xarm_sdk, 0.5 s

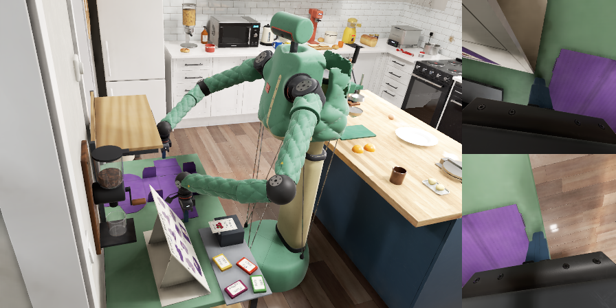R 684 -304 13, 0 -14 -99, 1 -99 14, 0. L 677 304 14, -1 14 -99, 1 -99 -14, 0. Base. Camera 970 1633 1194, -30 -81 -51, -95 32 6
right.set_servo_cartesian([684.0, -304.3, 13.2, 171.9, -0.1, 0.4])
right.set_gripper_position(0)
left.set_servo_cartesian([676.9, 303.7, 14.2, -171.9, 0.2, 0.4])
left.set_gripper_position(0)
base.move(0.0, 0.0, 0.0)

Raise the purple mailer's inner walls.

right.set_servo_cartesian([681.5, -288.7, 18.0, 171.5, 0.5, 0.3])
left.set_servo_cartesian([678.4, 287.8, 20.8, -171.6, 0.0, 0.4])
left.set_gripper_position(2)
